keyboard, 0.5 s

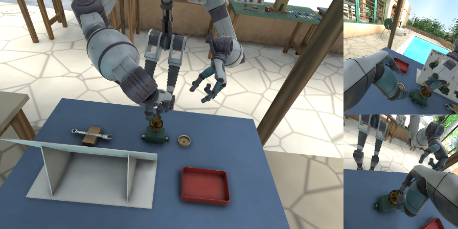R 1 577 576, 0 100 -1, 65 1 76, 2, tips 25 42 133, 27 73 136, 9 56 79. L 169 513 665, -65 64 -40, -52 1 86, 36, tips 21 -19 153, 21 -97 154, 8 -54 93. Camera 716, 7 69 72, 99 -10 0

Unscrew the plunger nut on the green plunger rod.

R> r1 e50 z6 thumb -1 -3 0 index -1 5 -1 middle 0 -1 12
